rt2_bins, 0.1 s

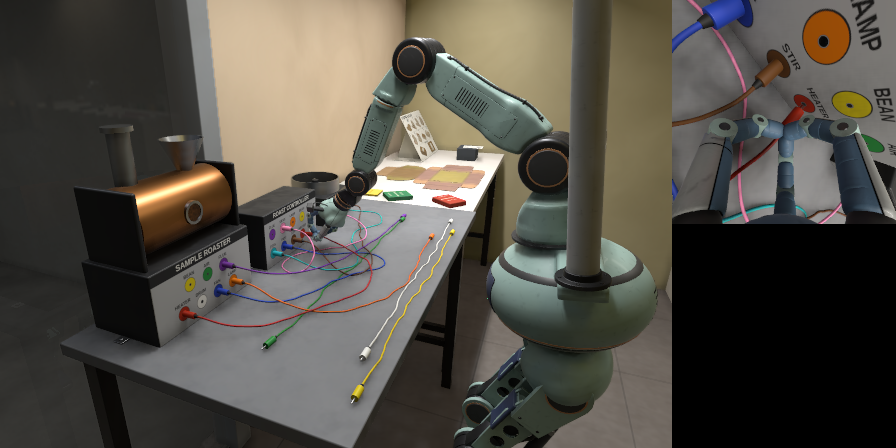R 607 -93 41, 64 -6 -77, 30 -90 32, 1, tips 0 -9 133, 6 3 130, -7 7 133. Base. Camera 4 1033 534, 40 -85 -34, -91 -42 -1

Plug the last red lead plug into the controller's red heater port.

0 131 128 128 128 128 128 255 128 128 128 128 128 128 128 128 128 128 128 128
